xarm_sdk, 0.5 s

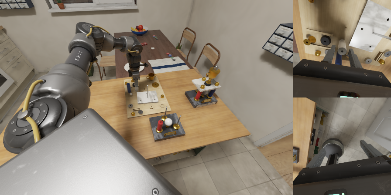R 527 -352 265, 0 0 -100, 0 -100 0, 110. L 547 531 86, 0 0 -100, -62 -79 0, 42. Base. Head 41 48. Camera 110 51 638, 51 44 -74, 65 -76 0
right.set_servo_cartesian([527.2, -352.0, 264.9, -180.0, 0.0, 0.0])
right.set_gripper_position(850)
left.set_servo_cartesian([547.0, 530.8, 86.2, 179.9, -0.3, -38.0])
left.set_gripper_position(327)
base.move(0.0, 0.0, 0.0)
head.move(40.7, 47.8)

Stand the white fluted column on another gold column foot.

right.set_servo_cartesian([527.4, -352.0, 264.8, -180.0, 0.0, 0.0])
left.set_servo_cartesian([547.3, 531.2, 59.9, 180.0, -0.3, -38.0])
